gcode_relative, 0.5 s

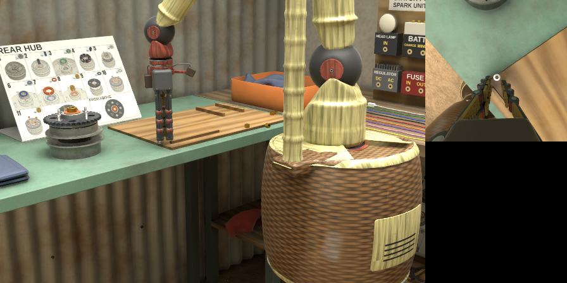R 413 270 883, 0 -1 -100, 89 -45 1, 24. Base. Camera -975 1071 1306, 79 -55 -27, -57 -82 -1

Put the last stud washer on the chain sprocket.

G91 G1 X5.6 Y5.4 Z-0.3 A-3.8 B-6.4 C-41.9 S24.4
